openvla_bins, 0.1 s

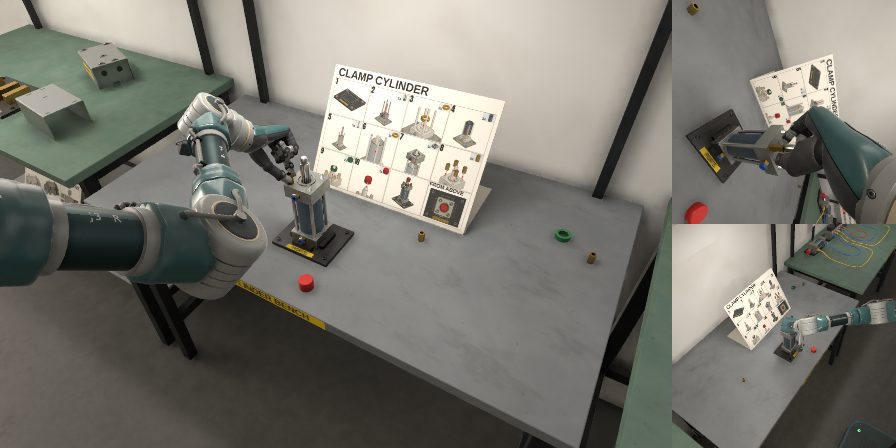R -96 -101 977, 54 71 45, 29 -66 70, 2, tips 15 35 124, 16 58 125, 7 45 63, -10 42 57, -22 42 51. Base. Camera 771, -6 -74 -67

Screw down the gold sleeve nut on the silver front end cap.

128 128 128 128 123 124 0 127 125 129 127 131 129 128 128 128 128 128 128 128 128 128 128 128 128
